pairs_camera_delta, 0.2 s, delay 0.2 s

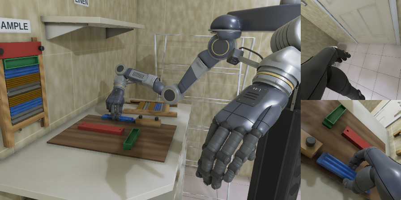R -161 83 1116, -3 96 28, -23 27 -94, 27, tips 15 25 124, 23 67 125, 6 67 125, -10 40 61, -21 39 55. L 134 107 380, -3 96 28, 85 -12 51, 96, tips 15 12 123, 21 -106 124, 4 -106 125, -13 -107 122, -28 -104 102. Base. Camera 426, 4 -96 -28

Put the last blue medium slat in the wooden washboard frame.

R: position x=+1 y=-52 z=+12 rotation rx=-0.6 ry=+9.5 rz=+3.3 grip=-15 thumb thumb_x=+1 thumb_y=+16 thumb_z=-4 index index_x=-1 index_y=-8 index_z=-2 middle middle_x=+0 middle_y=-8 middle_z=-2 ring ring_x=+0 ring_y=+1 ring_z=-3 little little_x=+0 little_y=+1 little_z=-2 | L: position x=+0 y=+0 z=+0 | base forward=+0 left=+0 turn_left=+0.0
